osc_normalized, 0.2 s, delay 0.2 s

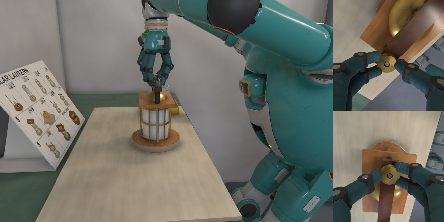R 488 -71 243, -1 -1 -100, -99 -15 1, 17, tips 0 -17 145, 12 16 147, -12 16 146. L 484 64 244, 0 0 -100, -80 -60 0, 16, tips 0 17 144, 12 -18 146, -12 -16 145. Base. Camera 549 830 403, -11 -94 -31, -99 12 1

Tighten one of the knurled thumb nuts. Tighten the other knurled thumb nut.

[0.000, 0.000, 0.000, 0.002, 0.006, -0.355, 0.99, 0.000, 0.000, 0.000, 0.000, 0.000, 0.000, 0.000, 0.000, 0.000, 0.000, 0.002, 0.000, 0.000, 0.000, -0.341, 0.97, 0.000, 0.000, 0.000, 0.000, 0.000, 0.000, 0.000, 0.000, 0.000, 0.000, 0.000, 0.000]
